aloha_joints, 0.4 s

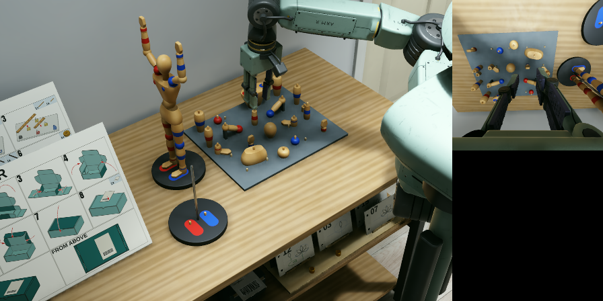R joints 53 105 -77 101 -76 96 -127, 730 0 198, 9 0 -100, 4 100 1, 33. Torso joints 604. Base. Camera -206 700 1058, 63 -40 -66, -57 -82 -5
[0.926, 1.834, -1.346, 1.766, -1.331, 1.674, -2.216, 0.27, 0.604, 0.000, 0.000, 0.000]

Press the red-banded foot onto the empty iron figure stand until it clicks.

[0.813, 1.763, -1.457, 1.795, -1.541, 1.493, -2.192, 0.27, 0.604, 0.000, 0.000, 0.000]
